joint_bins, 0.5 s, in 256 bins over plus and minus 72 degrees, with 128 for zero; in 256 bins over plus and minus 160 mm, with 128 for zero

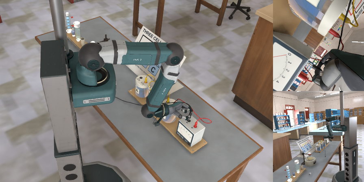R joints 2 86 112 -104 -81, 553 -48 169, 77 -62 -15, 64 77 7, 0, tips 18 35 106, 19 55 108, 7 45 62. Torso joints 888. Base. Camera -8 -966 1293, 19 70 -69, 97 -22 5

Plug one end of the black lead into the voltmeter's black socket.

129 131 125 128 132 0 128 128 128 128 128 128 128 128 128 128 128 128 128
